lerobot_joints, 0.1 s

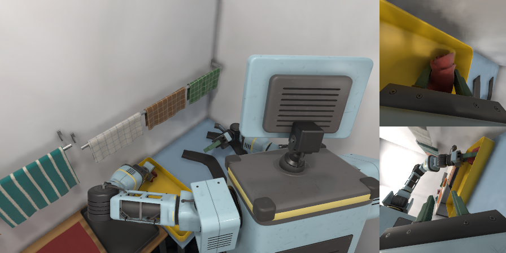R joints 71 -1 -50 43 126 -85 141, 483 112 171, -46 89 0, 48 25 -84, 41. L joints 102 75 -122 100 60 -16 88, 495 425 35, 57 -22 -79, 49 -69 54, 48. Torso joints 462. Base. Camera -265 391 1099, 70 -17 -70, -21 -98 2
{"right_j1.pos": 70.5, "right_j2.pos": -1.3, "right_j3.pos": -49.5, "right_j4.pos": 43.1, "right_j5.pos": 126.4, "right_j6.pos": -84.8, "right_j7.pos": 141.2, "right_grip.pos": 37, "left_j1.pos": 102.4, "left_j2.pos": 74.6, "left_j3.pos": -121.9, "left_j4.pos": 100.4, "left_j5.pos": 60.1, "left_j6.pos": -16.3, "left_j7.pos": 87.9, "left_grip.pos": 43, "t1.pos": 462.4, "forward.pos": 0.0, "left.pos": 0.0, "turn_left.pos": 0.0}

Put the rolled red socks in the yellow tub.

{"right_j1.pos": 70.5, "right_j2.pos": -1.3, "right_j3.pos": -49.5, "right_j4.pos": 43.1, "right_j5.pos": 126.4, "right_j6.pos": -84.8, "right_j7.pos": 141.2, "right_grip.pos": 37, "left_j1.pos": 103.5, "left_j2.pos": 76.0, "left_j3.pos": -122.1, "left_j4.pos": 101.7, "left_j5.pos": 61.3, "left_j6.pos": -16.9, "left_j7.pos": 86.2, "left_grip.pos": 46, "t1.pos": 462.5, "forward.pos": 0.0, "left.pos": 0.0, "turn_left.pos": 0.0}
